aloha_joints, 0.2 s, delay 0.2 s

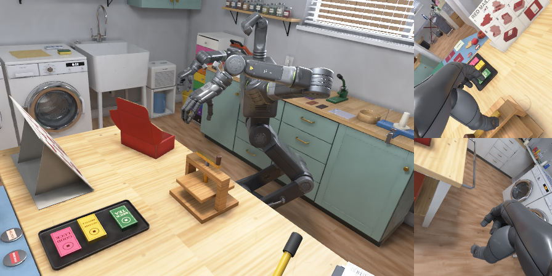R joints 78 81 -71 134 65 -60 39, 406 -262 919, 5 2 -100, 94 34 5, 26, tips 15 19 125, 15 75 126, 6 44 74, -10 40 66, -21 39 60. L joints 58 129 -39 119 100 -60 31, 300 529 1084, 4 2 -100, -91 -42 -5, 77, tips 15 -1 124, 21 -93 125, 4 -92 125, -13 -93 121, -28 -94 107. Torso joints 231. Base. Camera 293 1535 1522, -3 -89 -46, -100 -1 10
[1.010, 2.251, -0.689, 2.078, 1.744, -1.039, 0.536, 0.80, 0.015, -0.001, 0.124, 0.021, -0.093, 0.125, 0.004, -0.092, 0.125, -0.013, -0.093, 0.121, -0.028, -0.094, 0.107, 1.357, 1.412, -1.232, 2.345, 1.142, -1.053, 0.674, 0.27, 0.015, 0.019, 0.125, 0.015, 0.075, 0.126, 0.006, 0.044, 0.074, -0.010, 0.040, 0.066, -0.021, 0.039, 0.060, 0.231, 0.000, 0.000, 0.000]

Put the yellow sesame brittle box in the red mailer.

[1.010, 2.251, -0.689, 2.079, 1.743, -1.038, 0.538, 0.80, 0.015, 0.000, 0.124, 0.021, -0.093, 0.125, 0.004, -0.093, 0.125, -0.013, -0.093, 0.121, -0.028, -0.094, 0.107, 1.357, 1.411, -1.232, 2.343, 1.142, -1.054, 0.673, 0.27, 0.015, 0.019, 0.125, 0.015, 0.075, 0.125, 0.006, 0.043, 0.074, -0.010, 0.040, 0.066, -0.021, 0.039, 0.059, 0.231, -0.028, 0.079, -0.246]
